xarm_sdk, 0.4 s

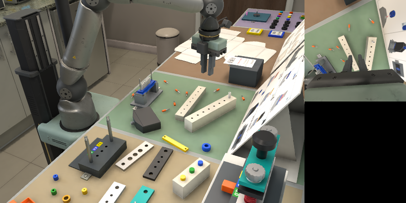R 529 164 138, -1 0 -100, 95 -30 -1, 18. Camera 824 -751 623, -42 73 -54, 88 46 -6
arm.set_servo_cartesian([529.4, 163.7, 137.6, -179.5, 0.1, 72.3])
arm.set_gripper_position(138)

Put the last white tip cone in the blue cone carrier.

arm.set_servo_cartesian([610.0, 173.3, 95.8, -180.2, 0.0, 65.7])
